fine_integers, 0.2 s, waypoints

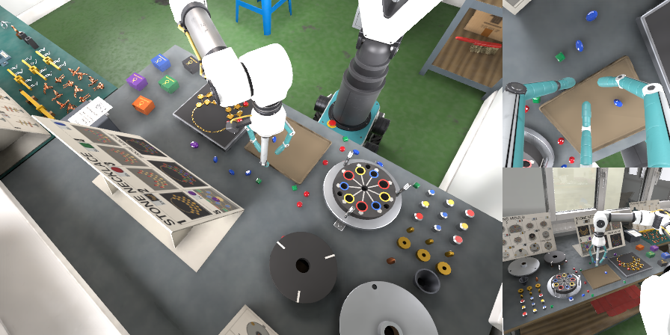R 585 -119 49, -1 0 -100, -94 -34 1, 40, tips 0 -26 199, 23 13 199, -23 13 199. Base. Camera 898 60 668, -37 -29 -88, -51 86 -7
58460,-11939,4933,25681,-17966,-42,4026,0,-2634,19941,2330,1349,19941,-2269,1336,19930,0,0,0

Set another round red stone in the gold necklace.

61635,-5893,4648,25457,-18487,-15,4067,0,-2655,19945,2392,1340,19929,-2300,1347,19937,-6,14,3
